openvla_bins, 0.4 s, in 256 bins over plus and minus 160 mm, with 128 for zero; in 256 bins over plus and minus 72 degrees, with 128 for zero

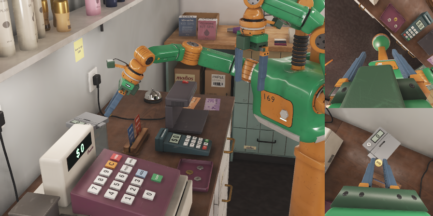R -183 11 1406, -55 78 30, -7 -41 91, 23. L 239 -73 1147, 2 92 40, -52 -33 79, 80. Camera 728, -2 -92 -40

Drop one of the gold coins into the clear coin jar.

117 127 137 128 135 131 64 128 128 128 128 128 128 255
